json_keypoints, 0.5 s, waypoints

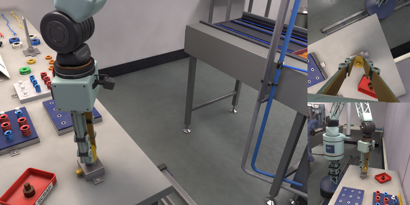R 613 532 83, 0 0 -100, -85 53 0, 39. Camera 37 687 601, 71 -45 -54, -54 -84 1
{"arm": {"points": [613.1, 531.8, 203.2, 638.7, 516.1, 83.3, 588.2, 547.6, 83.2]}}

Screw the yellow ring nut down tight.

{"arm": {"points": [613.4, 532.2, 203.2, 647.1, 509.8, 83.3, 579.7, 553.6, 83.1]}}
